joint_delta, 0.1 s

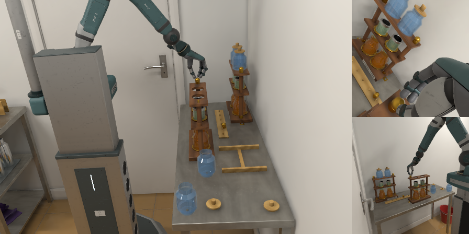R joints 72 21 124 -2 0, 231 -476 331, 0 0 -100, 31 -95 0, 11, tips 15 33 124, 24 57 125, 7 61 125. Torso joints 781. Base. Camera -1290 -473 847, 90 7 -43, 4 -100 -9

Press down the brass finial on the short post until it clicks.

R500506500494500494t500504500i500499500m500497500 B500500500
